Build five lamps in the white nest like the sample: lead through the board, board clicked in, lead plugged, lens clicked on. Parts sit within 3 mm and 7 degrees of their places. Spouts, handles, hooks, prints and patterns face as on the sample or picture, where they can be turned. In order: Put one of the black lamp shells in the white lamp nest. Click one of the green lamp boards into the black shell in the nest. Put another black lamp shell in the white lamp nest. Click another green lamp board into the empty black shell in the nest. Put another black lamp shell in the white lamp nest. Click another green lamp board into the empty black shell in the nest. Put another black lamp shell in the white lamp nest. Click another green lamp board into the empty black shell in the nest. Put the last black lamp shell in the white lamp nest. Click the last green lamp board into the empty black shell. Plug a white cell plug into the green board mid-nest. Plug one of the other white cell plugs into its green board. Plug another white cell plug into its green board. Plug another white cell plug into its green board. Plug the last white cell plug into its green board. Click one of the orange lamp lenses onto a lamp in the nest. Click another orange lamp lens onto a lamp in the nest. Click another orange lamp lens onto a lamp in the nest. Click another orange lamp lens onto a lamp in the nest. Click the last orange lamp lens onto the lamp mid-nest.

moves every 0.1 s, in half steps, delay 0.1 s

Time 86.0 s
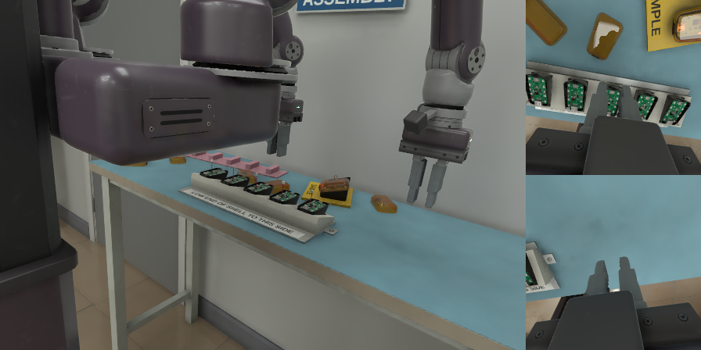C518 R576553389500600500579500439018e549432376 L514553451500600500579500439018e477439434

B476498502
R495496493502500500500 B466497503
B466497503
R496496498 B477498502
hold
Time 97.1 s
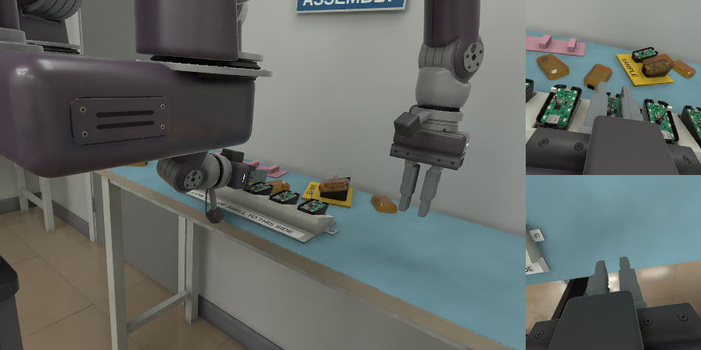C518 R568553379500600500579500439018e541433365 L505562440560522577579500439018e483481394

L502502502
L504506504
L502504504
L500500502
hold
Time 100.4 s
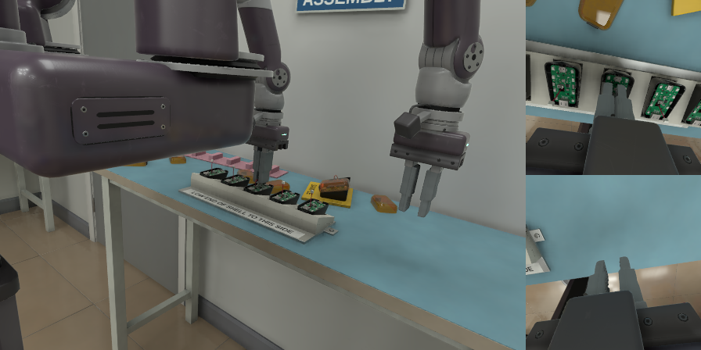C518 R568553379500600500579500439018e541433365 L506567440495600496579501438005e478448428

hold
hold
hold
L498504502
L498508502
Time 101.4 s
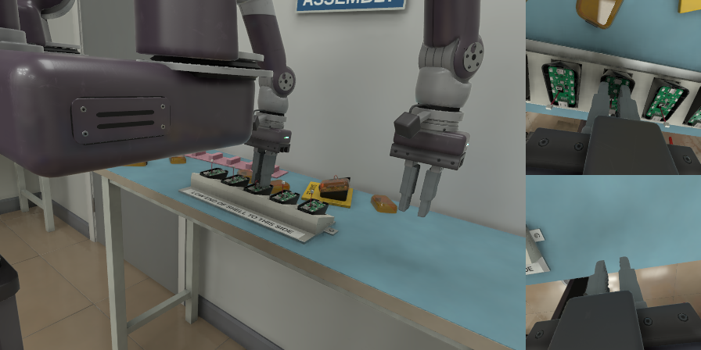C518 R568553378500600500579500439018e541433365 L506568440491599492579502438013e479451429

L496498500500500498500
L496496498505500494500
L496492496511500489500
L494492495513500487500
L494492497511500489500
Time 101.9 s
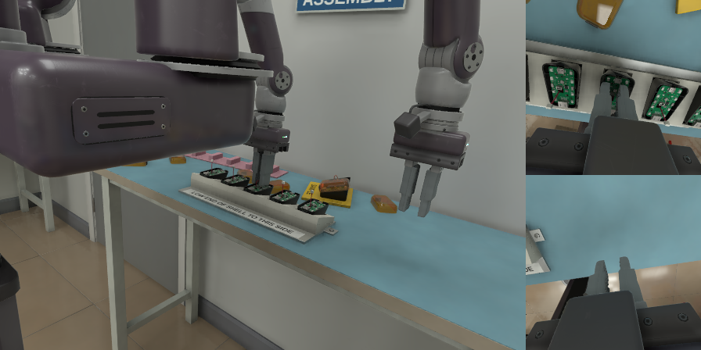C518 R568553379500600500579500439018e541433365 L506567439497600497579501438011e478447427

hold
L498498500
hold
L498498500500500500489
hold
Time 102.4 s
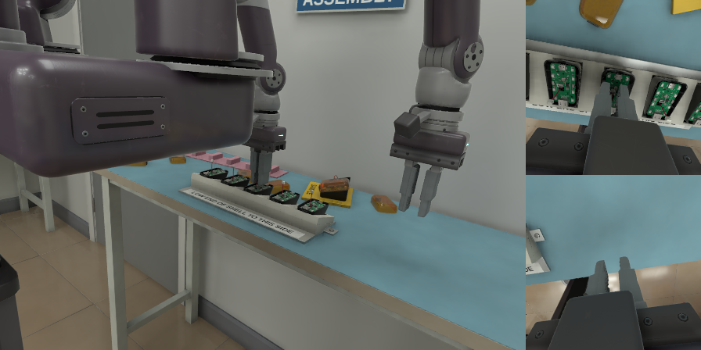C518 R568553379500600500579500439018e541433365 L505567439500600500579500438011e478446426

hold
hold
L498502500
L498508500
L498512500
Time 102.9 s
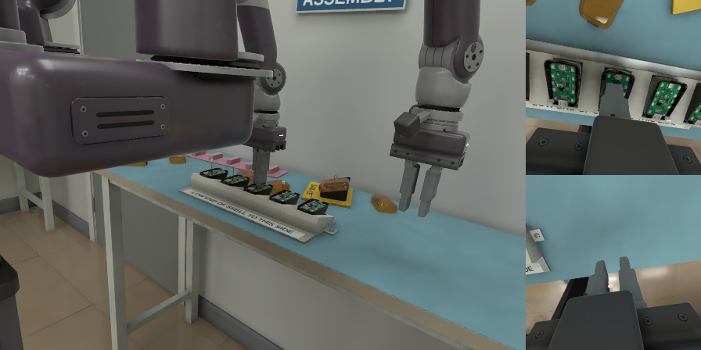C518 R568553378500600500579500439018e541433365 L505567439500600500579500438000e478447426

L496512500
L496512500
L496518500
L496520500
hold
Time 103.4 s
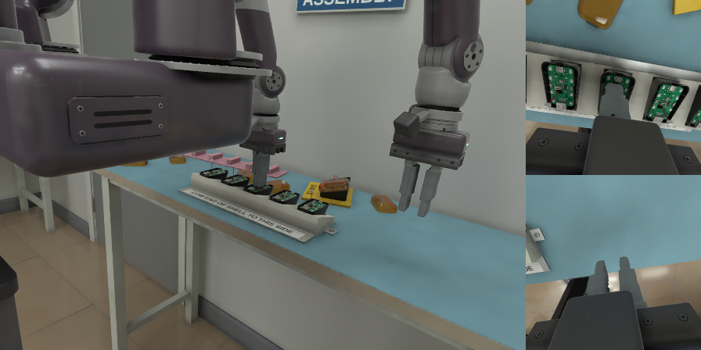C518 R568553378500600500579500439018e541433365 L505569439500600500579500438000e478448427

hold
L496510500
L496502500
L496500500
L496500500500500498522
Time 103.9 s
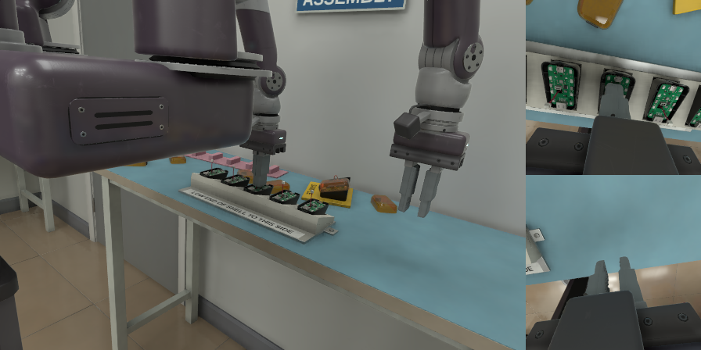C518 R568553378500600500579500439018e541433365 L505569439500600500579500438000e478448427

hold
hold
hold
L498496500
L502484502
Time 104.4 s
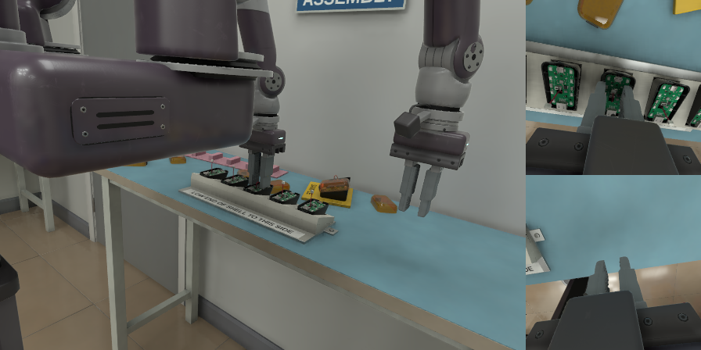C518 R568553378500600500579500439018e541433365 L505569439500600500579500438022e478448427

L503470506
L505468511
L507474513
L503486508
hold
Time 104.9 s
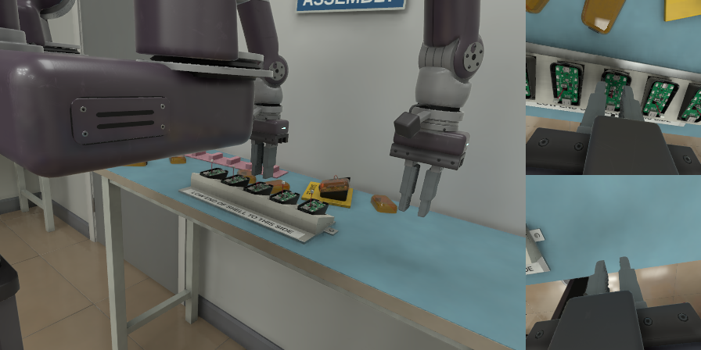C518 R568553378500600500579500439018e541433365 L507563441501600500579500438022e476444427

hold
L498500498
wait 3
L498500500
hold
hold
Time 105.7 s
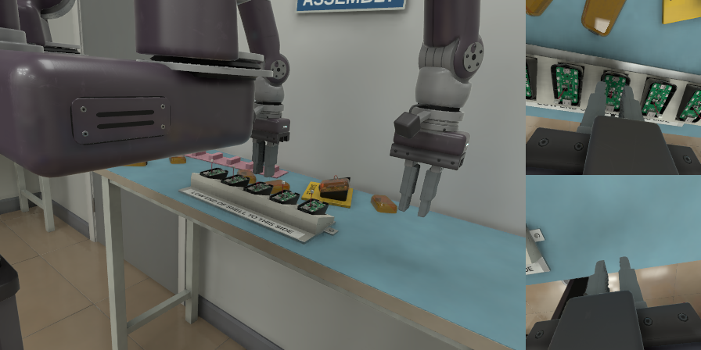C518 R568553378500600500579500439018e541433365 L507563441500600500579500438022e476444427

hold
L496504498505500490493
L496510496510498481500
L494510495510498479500
L494506497508500483500
hold
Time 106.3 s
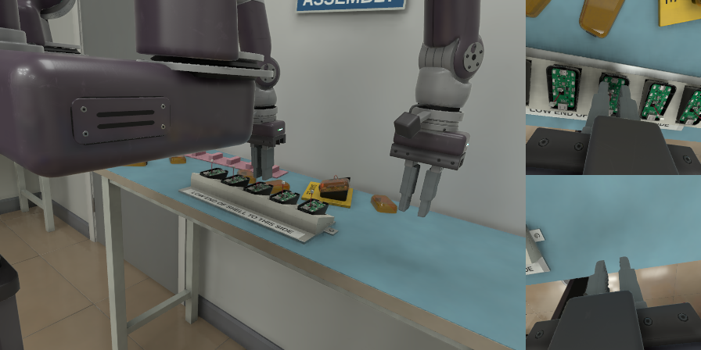C518 R568553378500600500579500439018e541433365 L507565441510599505579495439015e476443426

L498500500
L498500500
hold
hold
L496504500
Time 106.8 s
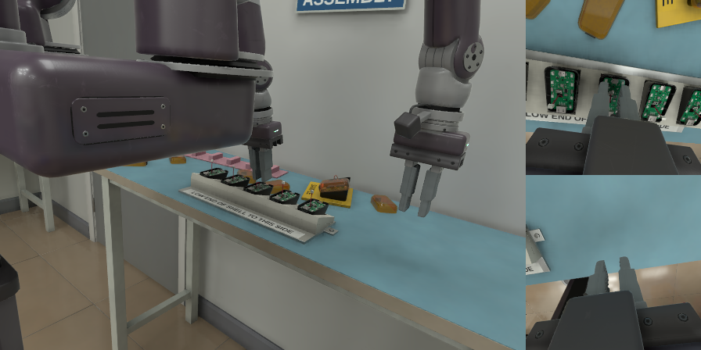C518 R568553379500600500579500439018e541433365 L507565441514599507579493439015e475443426

L496510500
L498512500
L500508500500500498500
L498504500
hold
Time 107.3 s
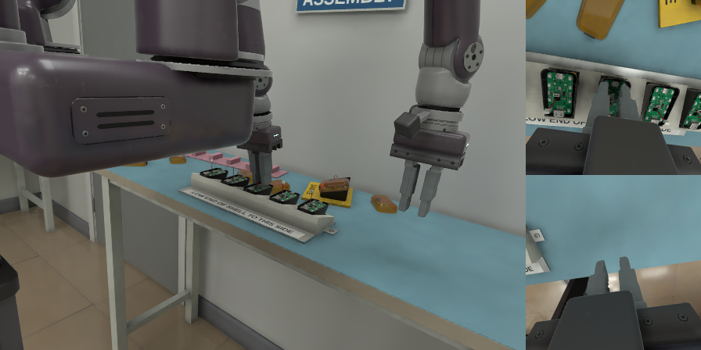C518 R568553379500600500579500439018e541433365 L507568441515599507578493438015e476445426

hold
hold
L498498500500500500485
hold
hold
hold
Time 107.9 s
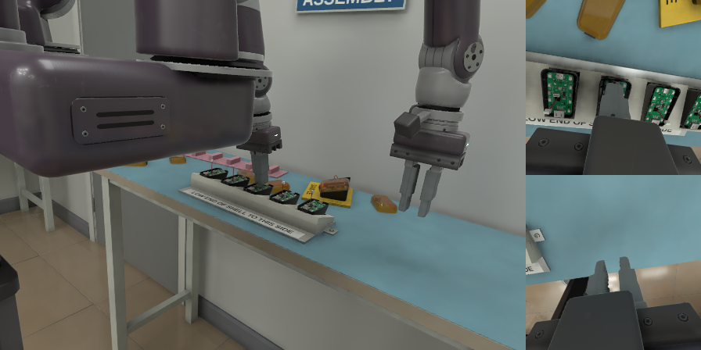C518 R568553378500600500579500439018e541433365 L507568441515599507579493439000e476445426

hold
hold
L498498500500500500515
hold
hold
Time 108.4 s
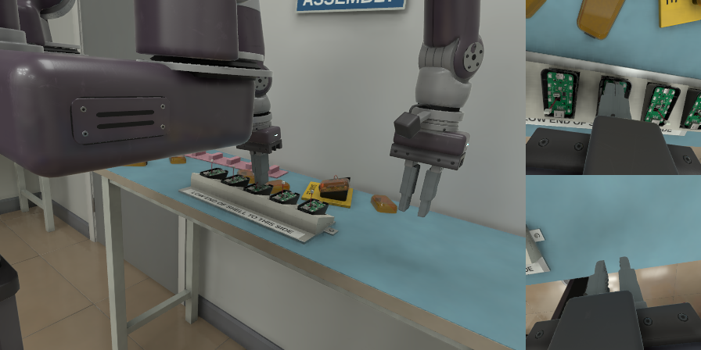C518 R568553378500600500579500439018e541433365 L507568441515599507579493439012e476445426

hold
hold
L496500498
L498502498
L498500500
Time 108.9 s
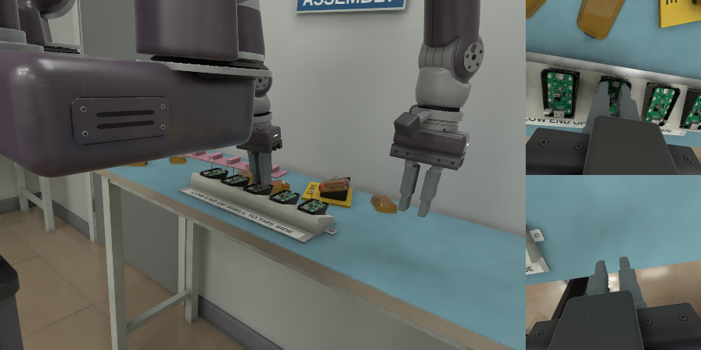C518 R568553378500600500579500439018e541433365 L507568441515599507579493439015e476446426

hold
hold
L498500500
L498500500500500500485
hold
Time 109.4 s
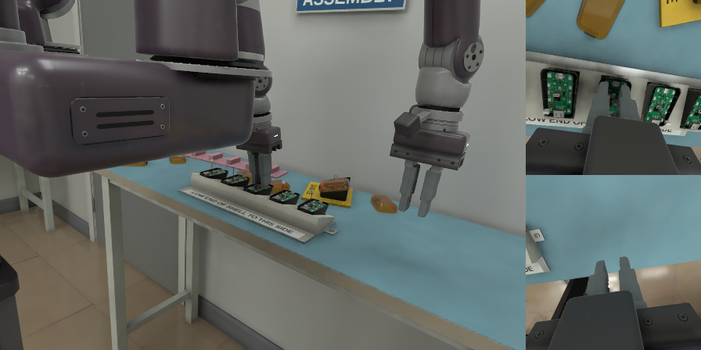C518 R568553378500600500579500439018e541433365 L507568441515599507579493439014e476446426

hold
hold
hold
hold
L498500500500500498518
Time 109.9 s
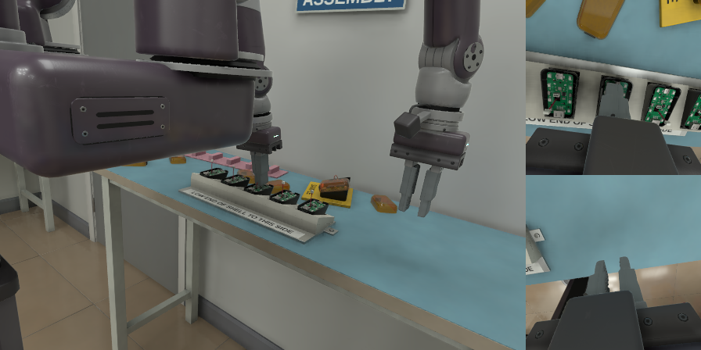C518 R568553378500600500579500439018e541433365 L507568441514599507579493439000e476446426

hold
L496500500500500500500
hold
L498498500500500502500
L500490502495500512500
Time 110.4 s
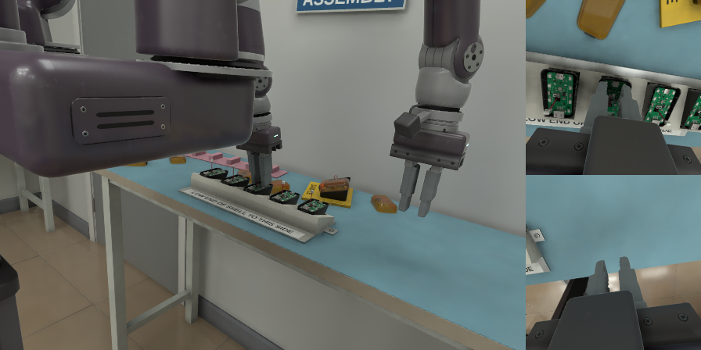C518 R568553379500600500579500439018e541433365 L507568441515599507579493439018e476446426

L500480504490500521500
L501470506481500528500
L501468506475500530500
L502474504477502524500
L500482502484500514500
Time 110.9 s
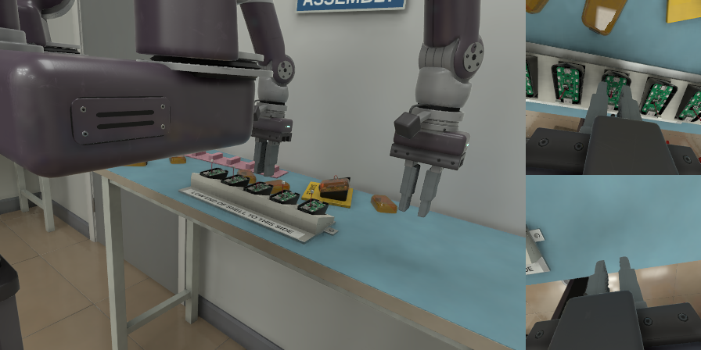C518 R568553379500600500579500439018e541433365 L508562442492599491579501439018e477447430

L498490500491500505500
hold
hold
hold
L498498500511500493500
